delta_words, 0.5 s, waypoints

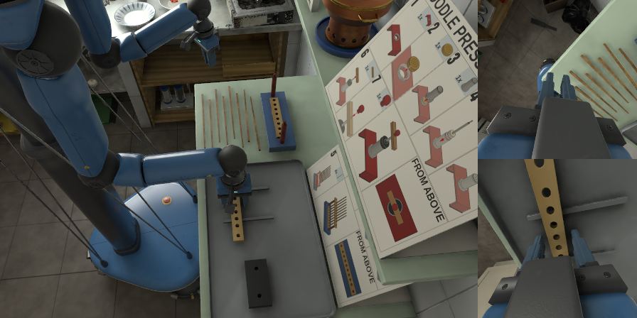R -31 953 487, 0 100 0, 100 0 9, 50. L -121 870 1018, 7 100 5, 59 0 -81, 16. Base. Camera 978, -2 83 56, 100 2 0

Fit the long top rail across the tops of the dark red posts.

R right 0 tipaway 0 close 40 L right 0 B500500500
